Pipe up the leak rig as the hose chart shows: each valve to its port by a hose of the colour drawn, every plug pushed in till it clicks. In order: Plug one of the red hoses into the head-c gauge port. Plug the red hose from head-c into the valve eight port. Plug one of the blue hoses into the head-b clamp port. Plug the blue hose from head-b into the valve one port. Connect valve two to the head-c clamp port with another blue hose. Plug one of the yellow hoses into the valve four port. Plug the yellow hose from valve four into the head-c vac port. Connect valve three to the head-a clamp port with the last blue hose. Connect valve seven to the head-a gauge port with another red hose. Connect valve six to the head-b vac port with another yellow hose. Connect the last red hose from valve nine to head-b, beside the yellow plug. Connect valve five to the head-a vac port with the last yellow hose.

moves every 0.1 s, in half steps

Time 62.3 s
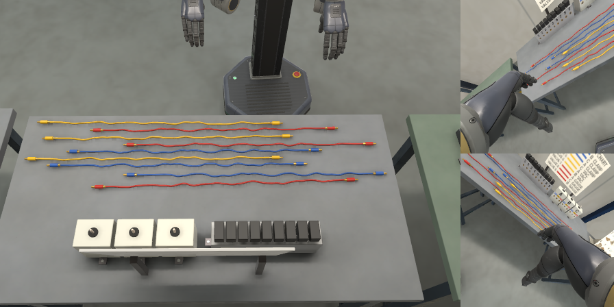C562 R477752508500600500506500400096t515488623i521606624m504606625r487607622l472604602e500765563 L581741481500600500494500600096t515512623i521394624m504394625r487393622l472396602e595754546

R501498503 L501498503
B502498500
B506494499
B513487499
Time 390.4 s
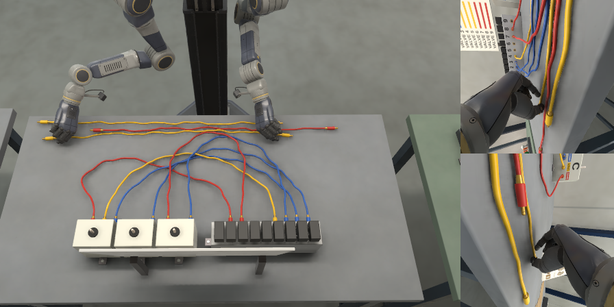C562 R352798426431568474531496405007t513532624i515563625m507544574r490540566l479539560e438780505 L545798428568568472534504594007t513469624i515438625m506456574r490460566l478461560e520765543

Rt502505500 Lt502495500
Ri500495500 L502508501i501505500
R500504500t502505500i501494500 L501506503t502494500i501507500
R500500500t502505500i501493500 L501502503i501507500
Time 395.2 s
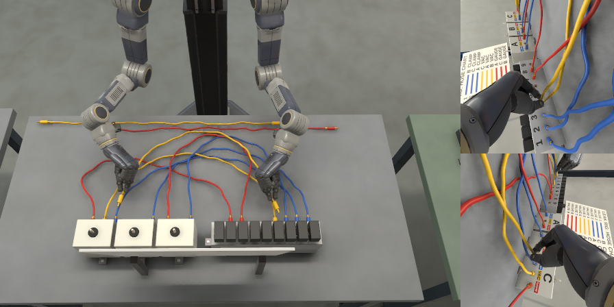C562 R421785371485562423597496478000t515539626i517555627m507545563r490543556l478542551e418779482 L534784364519562424596504528000t515462625i517445627m506455563r490457556l478458550e539779478

R568510461503466499500 L440510491501532503500l501500500
R558514460503472499500t501517494i502482493 L443522487504528501500
R541512465501480498500t502520493i503479492 L458520488504520501500
R525504475500488500500t501517494i502482493 L475508487502512501500
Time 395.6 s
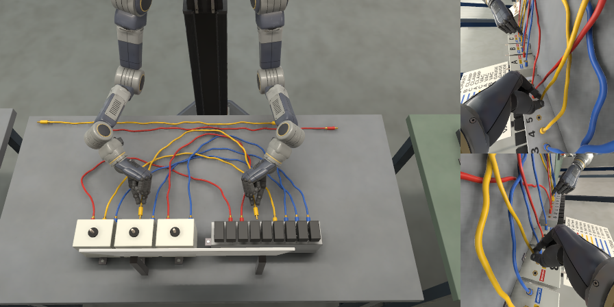C562 R434788362502564423600496499000t514539625i516555627m507545563r490543556l478542551e414775471 L522788361503564423600504508000t515462625i517445627m506455563r490457556l478458550e540777472

R511500485500494500500t503519493i504479492 L489500490500506500500
R503498492t502516495i503483494 L497498495
R499498497 L501498498
hold
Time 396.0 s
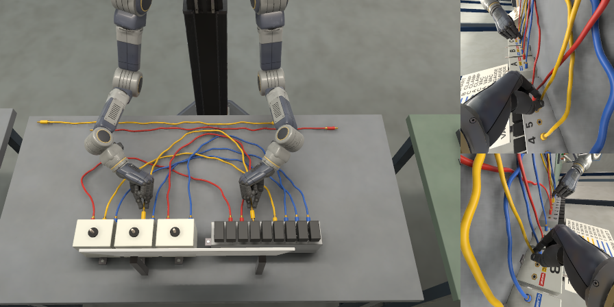C562 R435788359504564423600496502000t514539625i516555627m507545563r490543556l478542551e414774468 L520788359501564423600504505000t515462625i517445627m506455563r490457556l478458550e540776470

hold
hold
hold
hold
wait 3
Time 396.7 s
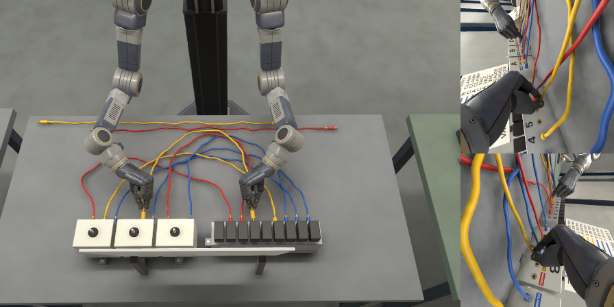C562 R435788359504564423600496501000t514539625i516555627m507545563r490543556l478542551e414774468 L520788359501564423600504505000t515462625i517445627m506455563r490457556l478458550e540776470

R497496501502504501500 L501494498500504500500
R494494498502508501500 L500490494500508500500
R497496495502508501500 L500492494
R500498494 L500496494
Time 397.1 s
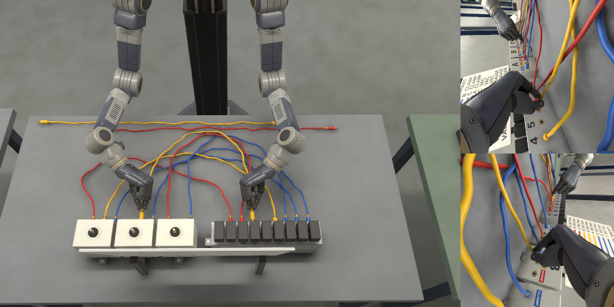C562 R435788358500565424600496497000t514539625i516555627m507545563r490543556l478542551e414774468 L520787357499564423600504502000t516462625i517445627m506455563r490457556l478458550e541775467

R500498494 L501498492500502500500
R501496492500502500500 L501498492
R503496492501506498500 L503498492500504500500
R504498495503508499500 L504498495497508501500
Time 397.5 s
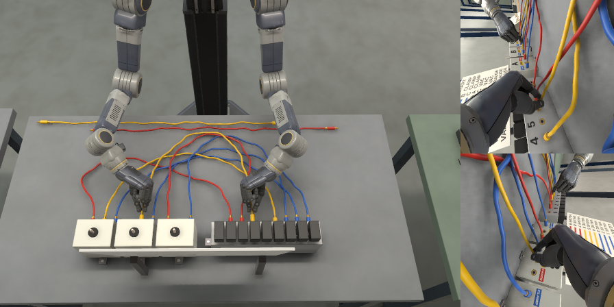C562 R435787356499565424600496495000t514539625i516555627m507545563r490543556l478542551e414773467 L520787355497564423600504500000t516462625i517445627m506455563r490457556l478458550e541773465

R506498496502508501500 L506498496497508501500
R506496496502508501500 L504498495500506500500
R501498496 L502498494
R499498496t502518493i503480492 Lt501482493i502520492
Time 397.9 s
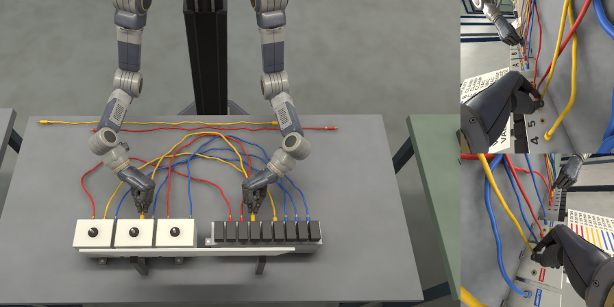C562 R435787355495567426599496489000t514539625i516555627m507545563r490543556l478542551e414773466 L521787354493564423600505495000t516462625i518445627m506455563r490457556l478458550e542772463

R499498496t503520492i504477491 L499500496t501479492i502522491
Rt501523490i501474489 Lt502476491i503524490
Rt497516494i494484493 L501498498t501477491i502523490
Ri500482493 Lt500483494i501518493m500500501r500500501l500501501
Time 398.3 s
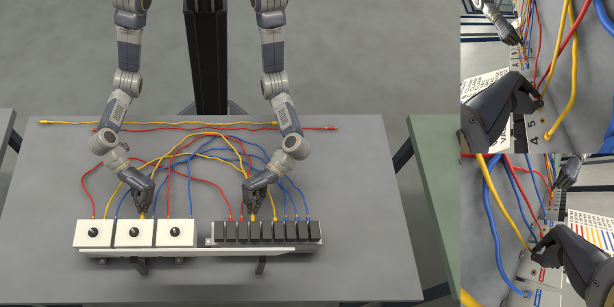C562 R435787355495567426599496489000t515539625i518555627m507545563r490543556l478542551e414773466 L521787354493564423600505495000t515461625i516444627m506455563r490457556l478458550e542772462

Rt502519493i502479492 Lt501486495i502516494m500501503r500501502l501501503
Rt501517494i500481493 Lt502485495i503518494r500501503
Rt500515495i498483494 Lt501489497i502514496m500501503r500501503l501501503
Rt501518493i500481492 Lt501490497m500500503r500501503
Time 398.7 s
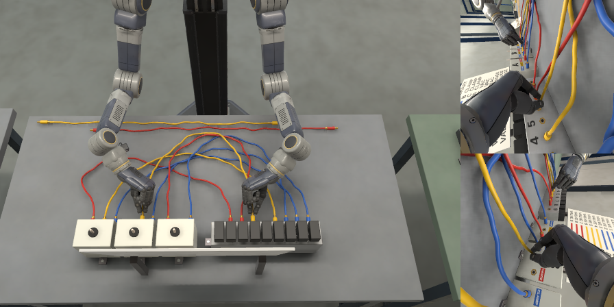C562 R435787355495567426599496489000t515538625i518554626m507545563r490543556l478542551e414773466 L521787354493564423600505495000t515462625i516445626m506456566r490458559l479460554e543772462

R500500500t500516494i498484493 Lt501488496l500501502
Rt504519493i504482493 Lt501486495i502515495
Rt504521492i504479491 Lt502485495i503516495
Rt504523491i505476490 Lt502484495i503517494
Rt504525490i505473488 Lt502482494i503518494r500500499l501499499
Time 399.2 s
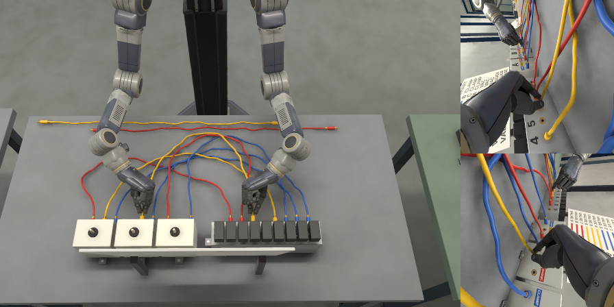C562 R435787355495567426599496489000t513539625i516555626m507545563r490543556l478542551e414773466 L521787354493564423600505495000t515462625i517445627m506456568r490459561l478460555e543772462

Rt505529488i506470486 Lt502482494i503519493m500500499
R499500497 Lt502481493i504521492
Lt501479492m500500498r500499499l500500499
R499500496 Lt500478492i501522491m500500498r500499498
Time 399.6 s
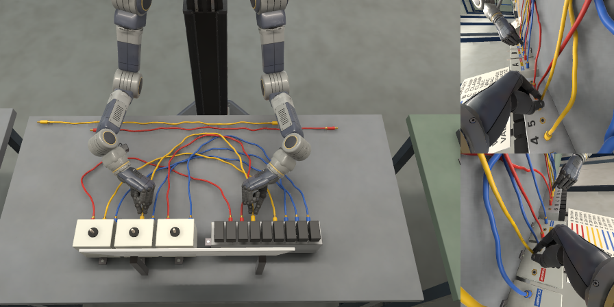C562 R435787355495567426599496489000t513540625i516554626m507545563r490543556l478542551e414773466 L520787354493564423600505495000t515462625i516446626m506456567r490459560l479459554e542772462

Li504521492m500499498l500499498
Li504522491
R499498497 Lt502477491i504523490m500500499
Lt503476490i505525489r500500499
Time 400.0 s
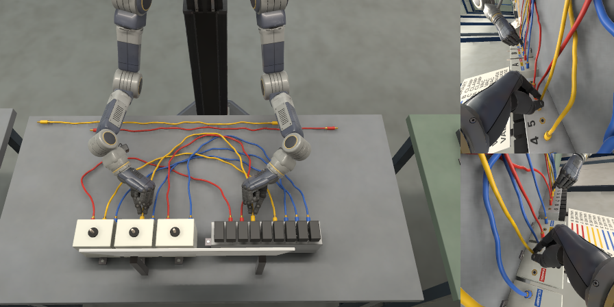C562 R435788354495567426599496490000t513540625i516554626m507545563r490543556l478542551e414773466 L521787354493564423600505495000t515462625i516445627m506455565r490458558l478459552e543772462

Lt502475490i504527489
Lt503474490i505528488
L500498500t503473489i505529487m500500499
R499498497 Lt503471488i505529487r500499499
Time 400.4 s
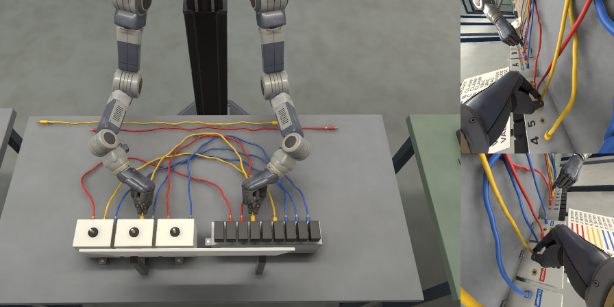C562 R435788354495567426599496490000t513540625i516554626m507545563r490543556l478542551e414773465 L521787354493564423600505495000t515461625i517445626m506456564r490457557l478458552e543772462

Lt503471487i506530486l500500499
Lm500499499
hold
R500498494 L499498496r499500499
R500496487 L499498489
R499496483 L501498484t503473489i505528488
